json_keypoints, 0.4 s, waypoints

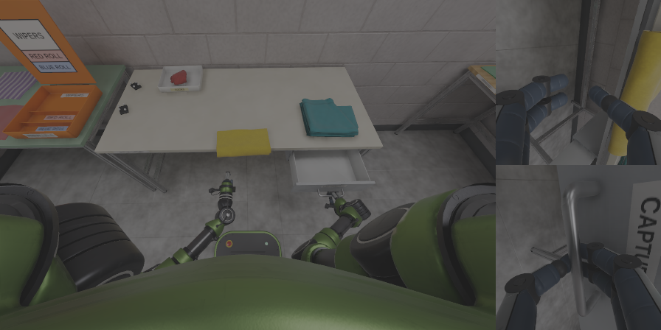R 392 -477 652, 79 2 -62, 62 1 79, 0, tips 0 -6 142, 12 -1 143, -12 -2 144. L 449 99 755, 77 1 -64, 64 0 77, 22, tips 0 20 146, 12 -19 147, -12 -19 147. Base. Head 0 62. Camera 97 -3 1575, 47 0 -88, 0 -100 0
{"right": {"points": [297.6, -478.7, 725.7, 386.0, -476.8, 643.9, 398.3, -476.6, 659.6], "thumb": [0.0, -5.8, 142.4], "index": [11.5, -1.3, 143.0], "middle": [-11.5, -1.6, 143.5]}, "left": {"points": [357.0, 98.3, 832.4, 462.5, 99.1, 771.5, 435.3, 98.9, 739.1], "thumb": [0.0, 20.3, 145.7], "index": [11.5, -19.4, 146.5], "middle": [-11.5, -18.9, 146.5]}, "base": [0.0, 0.0, 0.000], "head": [-0.001, 1.083]}

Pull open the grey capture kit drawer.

{"right": {"points": [284.5, -477.9, 730.0, 372.5, -476.6, 647.8, 384.9, -476.2, 663.5], "thumb": [0.0, 18.3, 127.3], "index": [11.5, -16.5, 133.2], "middle": [-11.5, -18.4, 132.8]}, "left": {"points": [356.2, 99.6, 832.6, 461.9, 100.3, 771.9, 434.5, 100.1, 739.2], "thumb": [0.0, 20.6, 145.2], "index": [11.5, -19.3, 146.6], "middle": [-11.5, -18.8, 146.6]}, "base": [-0.3, 0.0, 0.000], "head": [-0.002, 1.083]}
